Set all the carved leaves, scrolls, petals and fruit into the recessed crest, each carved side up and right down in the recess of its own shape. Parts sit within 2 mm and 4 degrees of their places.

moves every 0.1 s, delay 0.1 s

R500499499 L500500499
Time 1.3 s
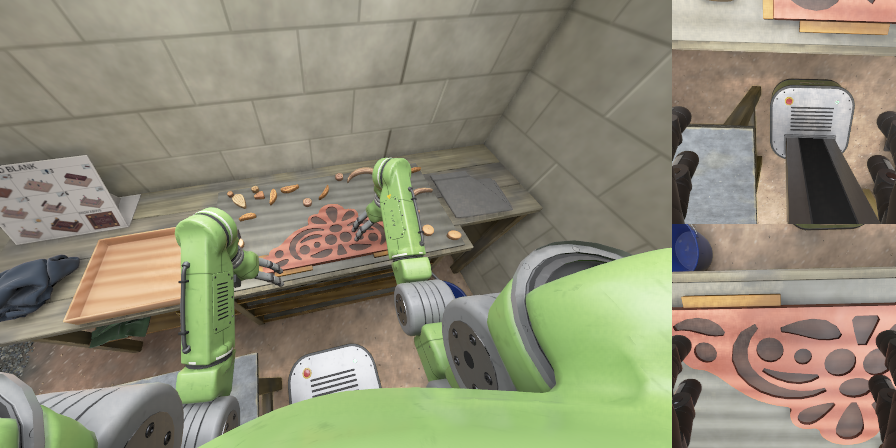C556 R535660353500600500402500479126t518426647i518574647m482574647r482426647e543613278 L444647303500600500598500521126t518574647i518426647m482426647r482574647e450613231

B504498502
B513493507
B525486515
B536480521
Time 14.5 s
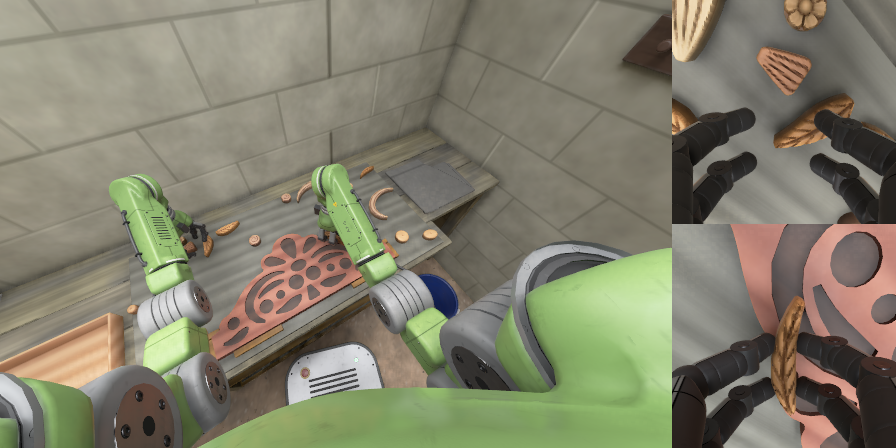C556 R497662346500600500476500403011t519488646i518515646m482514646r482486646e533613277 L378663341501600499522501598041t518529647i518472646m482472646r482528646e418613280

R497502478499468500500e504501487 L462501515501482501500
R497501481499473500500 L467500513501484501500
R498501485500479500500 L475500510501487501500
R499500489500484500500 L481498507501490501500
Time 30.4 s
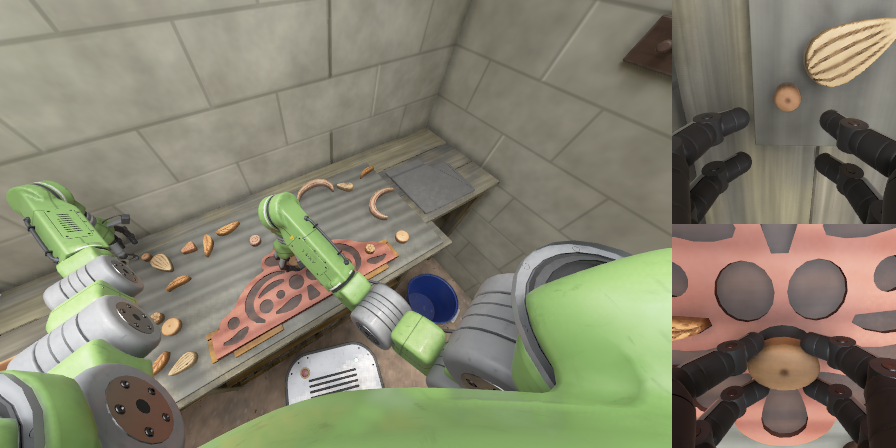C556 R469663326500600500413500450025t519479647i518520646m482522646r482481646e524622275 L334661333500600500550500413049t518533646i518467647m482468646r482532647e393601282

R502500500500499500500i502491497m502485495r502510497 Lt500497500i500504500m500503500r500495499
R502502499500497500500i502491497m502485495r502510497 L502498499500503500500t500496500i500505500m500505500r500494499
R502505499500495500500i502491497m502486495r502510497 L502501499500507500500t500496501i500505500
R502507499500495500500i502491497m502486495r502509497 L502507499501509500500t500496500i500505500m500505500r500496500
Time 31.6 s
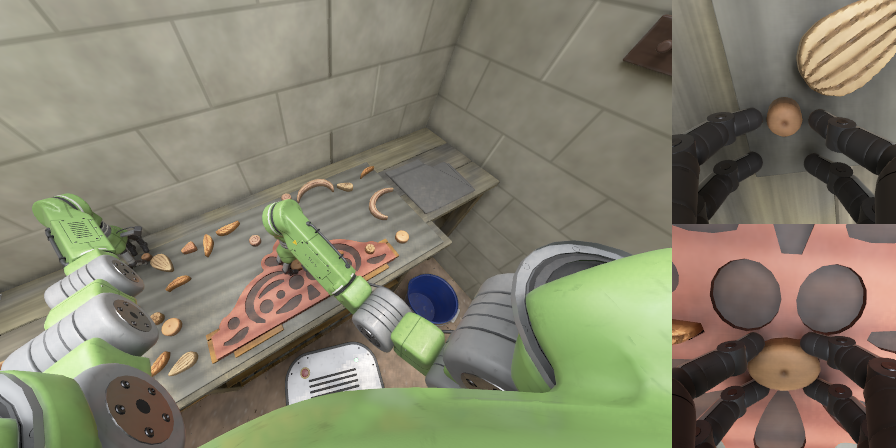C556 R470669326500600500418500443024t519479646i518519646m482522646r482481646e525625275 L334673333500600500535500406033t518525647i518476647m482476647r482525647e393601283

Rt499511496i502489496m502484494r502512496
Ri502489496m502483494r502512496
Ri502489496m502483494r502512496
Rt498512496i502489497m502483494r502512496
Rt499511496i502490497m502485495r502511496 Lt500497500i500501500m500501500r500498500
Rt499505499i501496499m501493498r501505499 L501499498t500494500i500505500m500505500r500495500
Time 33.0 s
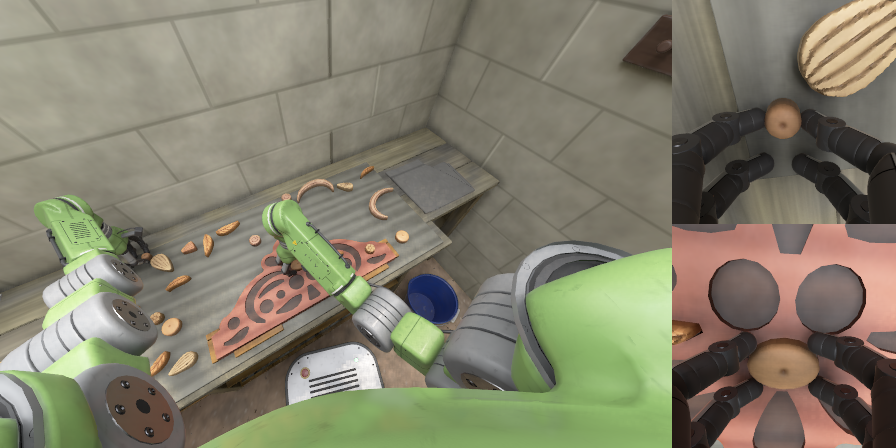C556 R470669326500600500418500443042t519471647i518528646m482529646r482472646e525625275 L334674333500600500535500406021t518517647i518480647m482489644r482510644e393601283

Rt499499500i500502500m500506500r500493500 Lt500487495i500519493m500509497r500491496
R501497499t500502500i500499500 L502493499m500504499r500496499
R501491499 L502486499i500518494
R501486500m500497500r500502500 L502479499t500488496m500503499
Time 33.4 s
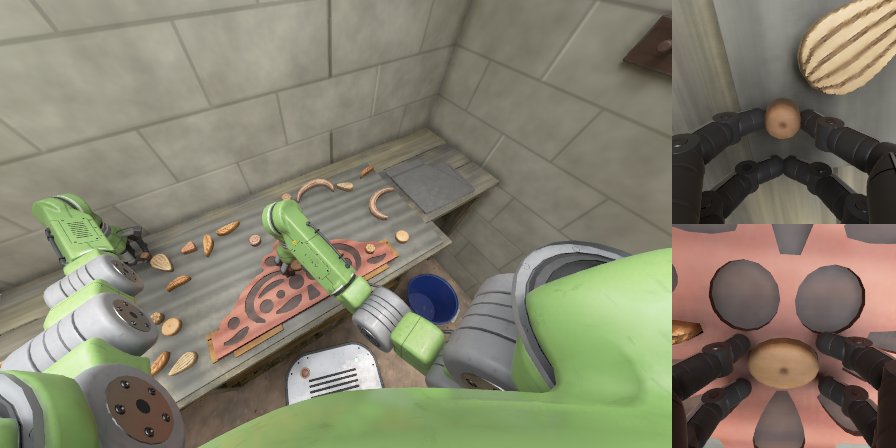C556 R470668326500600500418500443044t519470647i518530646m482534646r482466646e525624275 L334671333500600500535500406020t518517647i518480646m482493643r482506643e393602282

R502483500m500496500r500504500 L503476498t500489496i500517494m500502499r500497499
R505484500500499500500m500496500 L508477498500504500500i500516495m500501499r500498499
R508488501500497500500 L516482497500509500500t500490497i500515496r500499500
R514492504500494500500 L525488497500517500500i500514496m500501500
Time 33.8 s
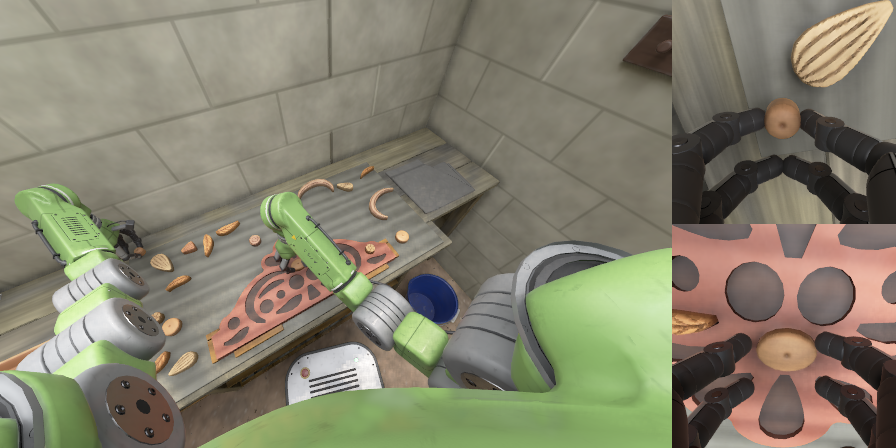C556 R472661326500600500419500442044t519470647i518530646m482531646r482469646e525621275 L337662332499600500529501404021t518517647i518480647m482493643r482506643e396606281

R519494505500491500500 L535493497499524499500t500491497m500500501r500501500
R524497507500489500500 L544496496499530499500t500492497i500513496m500499501r500501500
R528499508500488500500 L550498496499535500500t500493497i500511496m500498500r500502500
R530499508501487500500 L554500495499537500500t500493498i500510497m500497501r500503501
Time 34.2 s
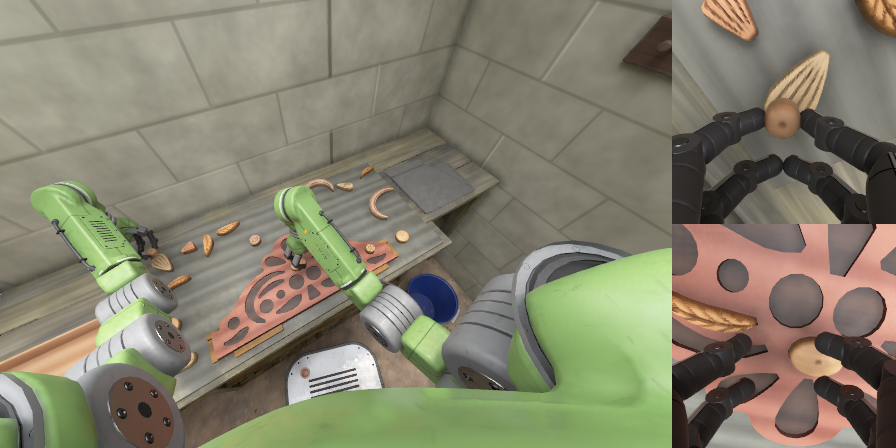C556 R481660330500600500429500429044t519470647i518530646m482530646r482469646e530619274 L355660331499600500485500401021t518517647i518480647m482492644r482508643e407619278

R529499508501486500500 L554500495499537499500
R529500508500486499500 L554500496499538499500t500492497i500511496m500499500r500501500
R529500509500487499500 L554500496499538499500m500501500r500499500
R529499509500487500500 L553500496499538499500m500501500r500499500
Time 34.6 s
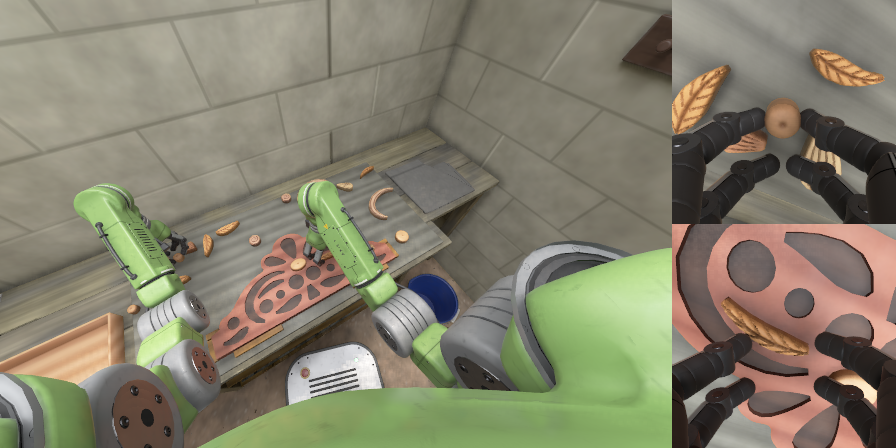C556 R494660334500600500445500416044t519470647i518530646m482530646r482469646e535618272 L378660330499600501434500425021t518517647i518480647m482490644r482509644e421626272

R529500508500487500500 L553500496499538499500i500512496m500501500r500499500
R529500508501487500500 L554500496499538500500t500492497m500501499
R529499509501487499500 L554500495499537500500
R529499509500486499500 L553500496500537499500
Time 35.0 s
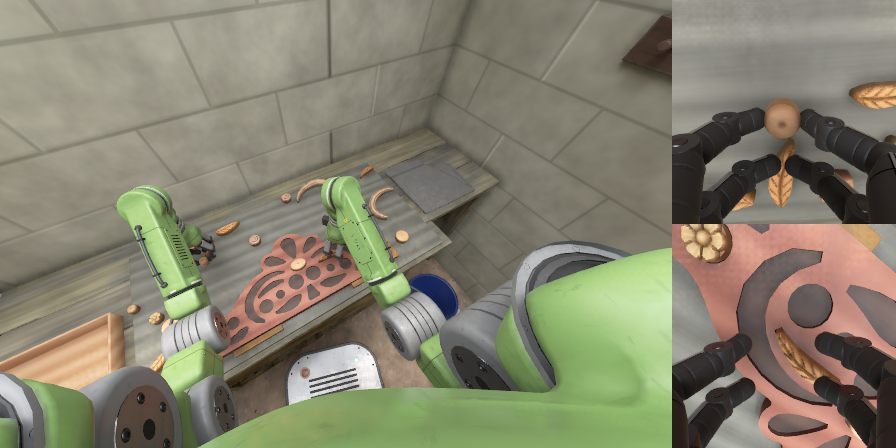C556 R506660338500600500464500407044t519470647i518530646m482530646r482469646e538617270 L401660328499600500404499472021t518517647i518480647m482491643r482509644e434626264

R529500508500486500500 L552501496500538499500
R529500508500487500500 L553501496499538499500i500513496r500499499
R529499509500487499500 L553500496499537499500t500491497
R529500508501487499500 L552500496499537499500
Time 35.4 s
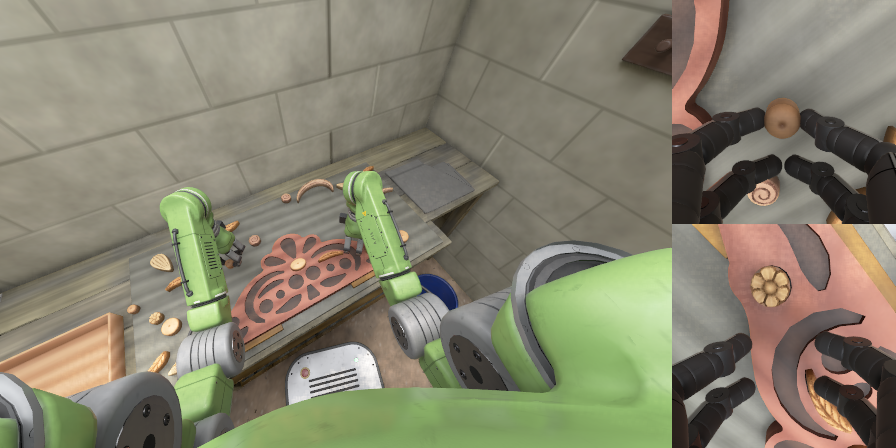C556 R519660342500600499484499401044t519470647i518530646m482530646r482469646e541615271 L424660327500600500404499529021t518517647i518480647m482491643r482508643e443625257

R528499508501487500500e505502503 L552500495500537500500m500501500r500499500
R528500508500487500500e504504505 L552500495500537500500
R528500509500487499500e504501506 L552500496500537499500
R528500509501486499500 L552501496500536499500
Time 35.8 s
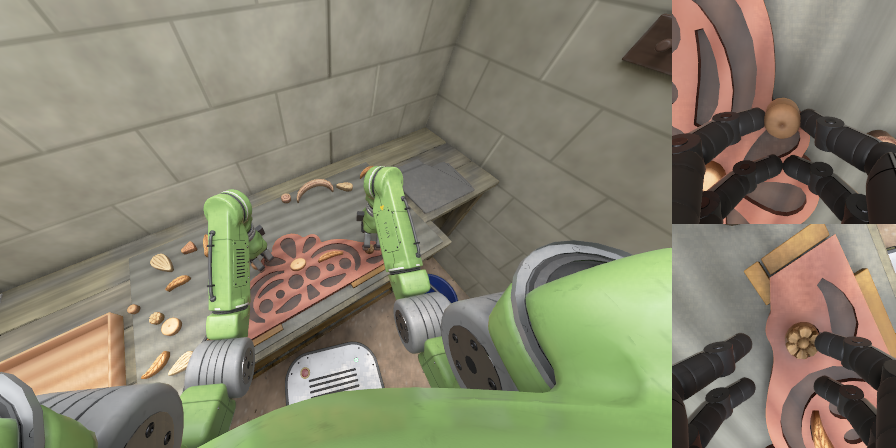C556 R531661346500600500504500400044t519470647i518530646m482530646r482469646e543615272 L447661325499600500435499576021t518517647i518480647m482492643r482507643e449624252

R528501508501486500500 L552501496500536499500
R529502508500487500500 L551501495499537499500t500492497i500512496m500499500r500501500
R529502508500487499500e505501509 L552501495499537499500
R528502508500487499500e506503509 L552501496500536499500
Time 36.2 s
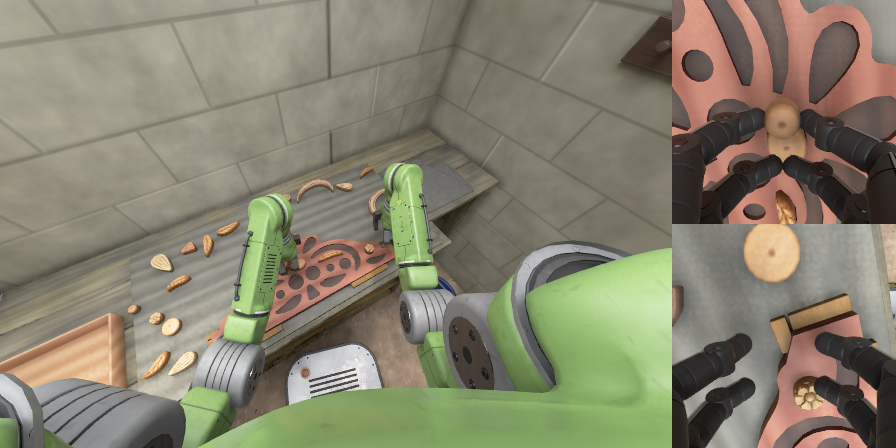C556 R544662350500600500525500403044t519470647i518530646m482530646r482469646e545615275 L470661323499600500487500599021t518517647i518480647m482491643r482508643e454622252

R527502509501487500500 L551502496500536499500i500513496
R526503508501488500500 L547502496501534499500t500491497i500514495m500501500r500499500
R523503506500489499500 L542502496501530499500
R518502504500491499500 L534502497500524499500
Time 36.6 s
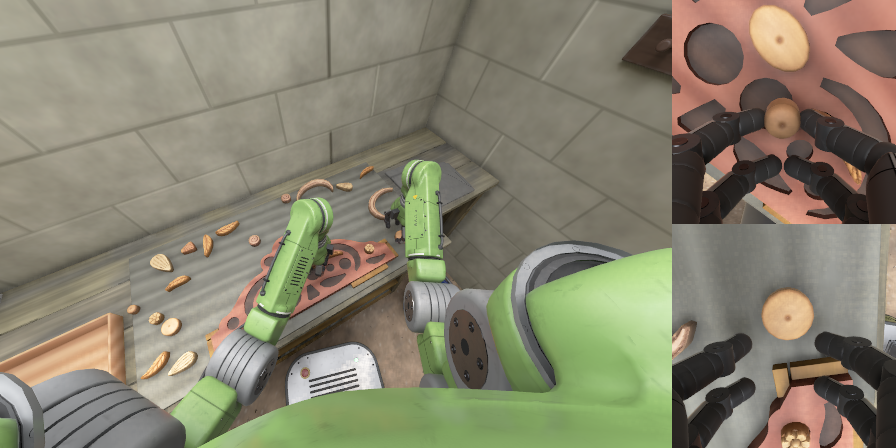C556 R555663354500600500543500410044t519470647i518530646m482530646r482469646e548614279 L491662322499600500538500593021t518517647i518480647m482492643r482508643e459621255

R513501504501493500500 L525501497500518499500
R509500503501495500500 L517500498500513499500
R505500500 L510500498500508499500t500492497i500512496m500499500r500501500
R502500499500499499500 L504500499
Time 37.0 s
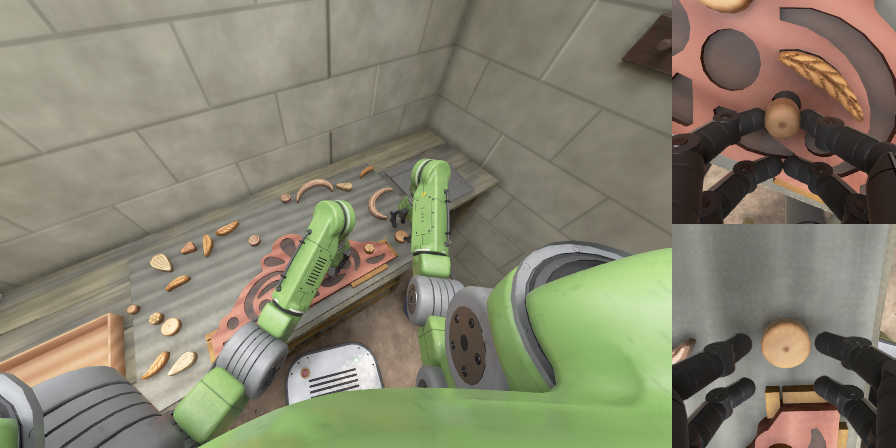C556 R560664356500600500550500413044t519470647i518530646m482530646r482469646e549614280 L499663321500600500557500582021t518517647i518480647m482492643r482508643e462620257

hold
L499499499
Lt500491497i500513496m500501500r500499500
Li500514496
hold
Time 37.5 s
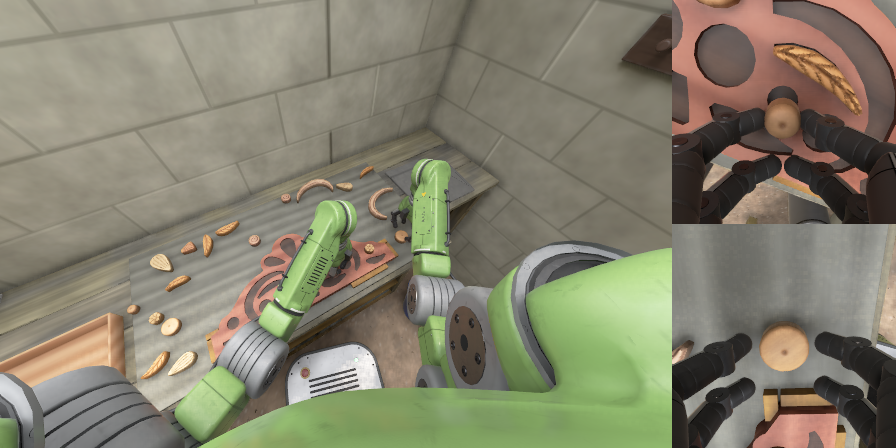C556 R560664356500600500550500413044t519470647i518530646m482530646r482469646e549614280 L500663321500600500557500582021t518517647i518480647m482491643r482508643e462620257

R499499499
R498499499 L497500499i500513496
Lt500492497i500512496m500499500r500501500
Li500511496
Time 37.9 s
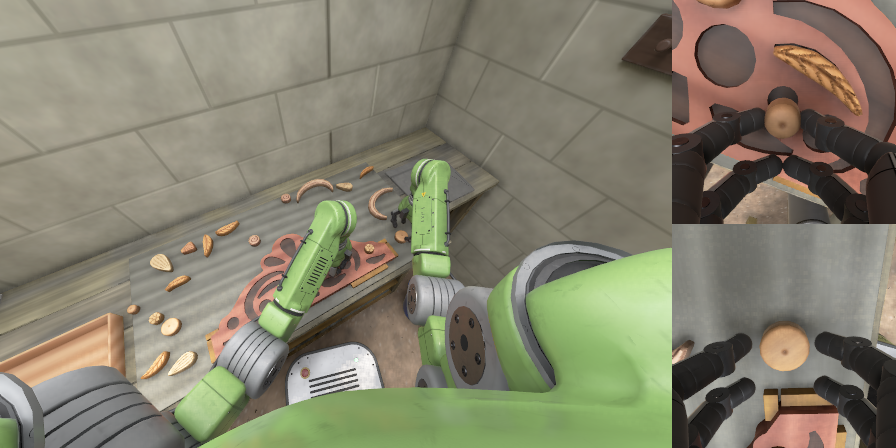C556 R560664356500600500550500413044t519470647i518530646m482530646r482469646e549614280 L499663321500600500557500582021t518517647i518480647m482492643r482507643e462621257

R499499499 Lt500493498m500498501r500502501
hold
R499500499 L500500499t500492497i500512496m500501500r500499500
R499505498500497500500 L499504499m500501500r500499500
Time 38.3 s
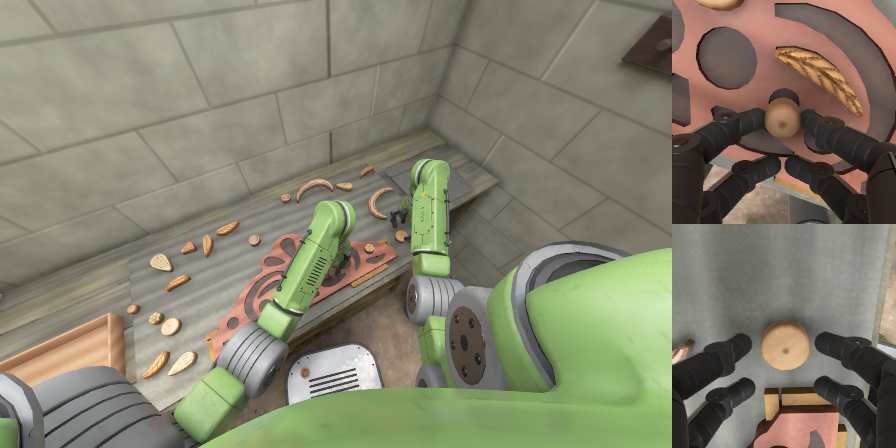C556 R560664356500600500550500413044t519470647i518530646m482530646r482469646e549614280 L499663321500600500557500582021t518518647i518480647m482490644r482509644e462621257

R498510497500494500500 L499507500500499500500m500500499r500500499
R498512497500494500500 L499508500501498500500i500511496m500499500r500501500
R499512498501496500500 L499509500501498500500
R499511499 L499509499i500512496m500501500r500499500
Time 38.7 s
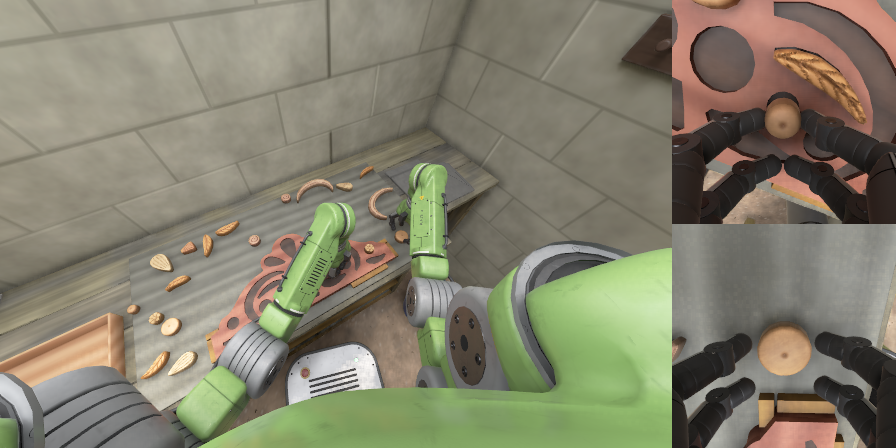C556 R560668355500600500556500417044t519470647i518530646m482530646r482469646e549616279 L499666322500600500555500583021t518517647i518480647m482491643r482509643e462623256

R500509499 L499507499t500491496i500514495m500502499r500498499
R500506499500500500500 L499505499
R499504499 L500503499t500491497
Lt500489496i500515494m500503499r500497499
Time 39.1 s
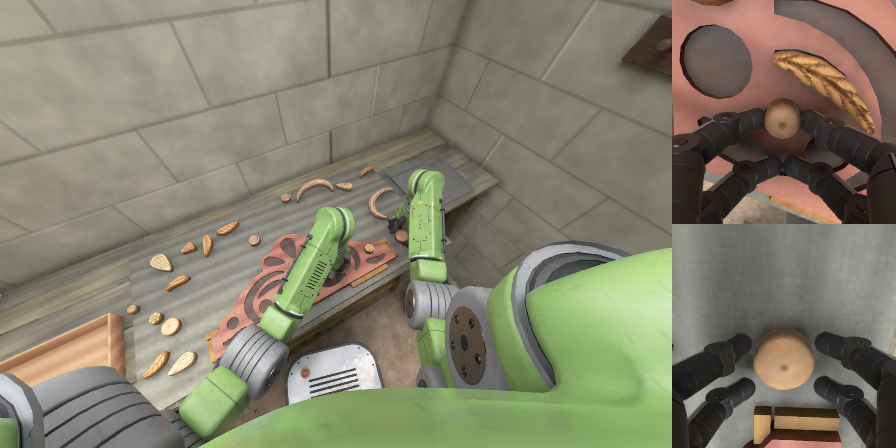C556 R560672355500600500557500418044t519470647i518530646m482530646r482469646e549618279 L499669322500600500555500584021t518517647i518480646m482492643r482507643e462624256

Lt500488496i500517494m500504499r500496499
hold
R500499499
Rt500503500i500498500m500498500r500502500 Lt500491497i500513496m500502499r500498499
R500500499t500508500i500492500m500492500r500508500 L499501499t500497499i500504499m500501500r500499500
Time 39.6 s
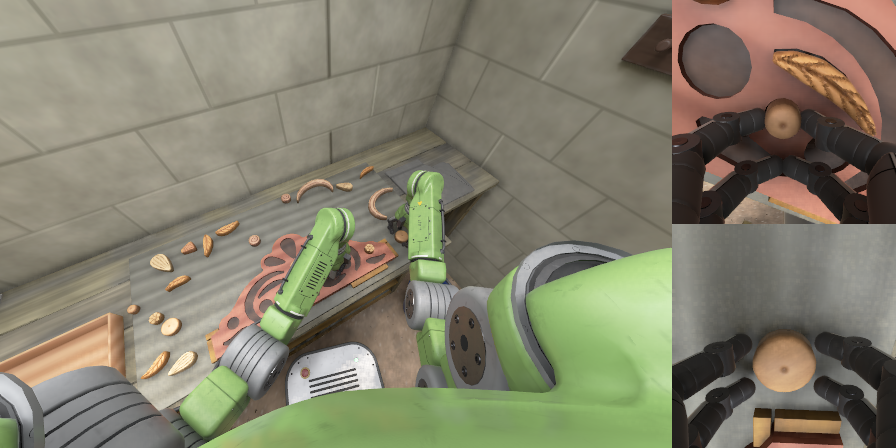C556 R560673355500600500557500418043t519471647i518530646m482530646r482470646e549618279 L499669322500600501555500584020t518517647i518481646m482493643r482506643e462624256

Rt500505500i500490500m500490500r500510500 Lt500501500i500499500m500499500r500501500
R499500499t500505500i500496500m500496500r500504500 Lt500502500i500499500m500498500r500502500
Rt500501500i500501500r500499500 Lt500502500i500498500m500498500r500502500
Rt500505498i500495498m500494498r500506498 Lt500503500i500498500m500497500r500503500
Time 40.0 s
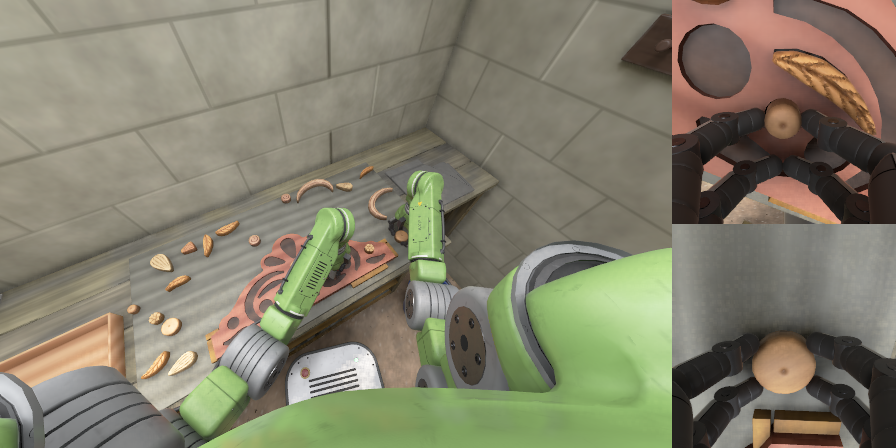C556 R560673355500600500557500418033t519476647i518525647m482525647r482475646e549618279 L499669322500600501555499584023t518519647i518479646m482491643r482508643e462624256

Rt500509497i500487496m500487496r500513496 Lt500506500i500494500m500492501r500508501
Rm500488497r500511497 Lt500507500i500492500m500488502r500512502
R500498499i500489497 Lt500507500i500491501m500489503r500512503
R500491499m500489497r500510497 L499495498t500505500i500492501m500492502r500509502
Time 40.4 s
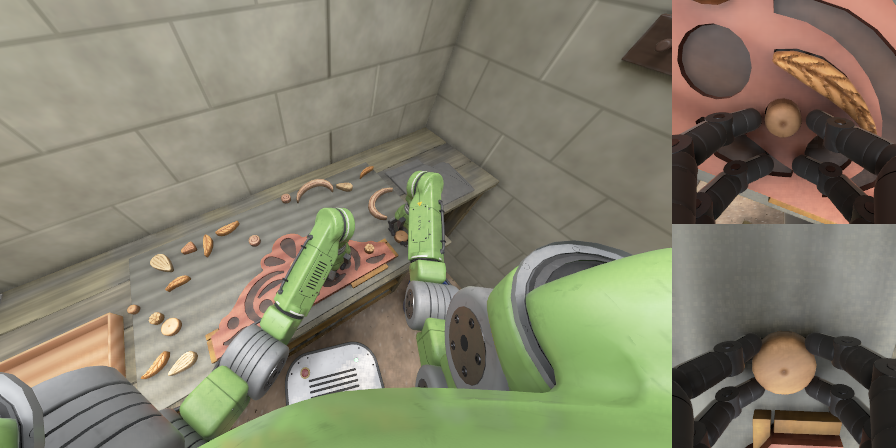C556 R560673355500600500557500418029t519477646i518523646m482523646r482477646e549618279 L499669322500600501555500584035t518525646i518474646m482481645r482518645e462624256

R499483499i500489497 L499489498m500495501
R499477499t499508498m500488497r500511497 L500483499t500499500i500500501m500497501r500503501
R499475499 L499481499t500497500i500505500
R499478499i500488497 L499483499i500506499
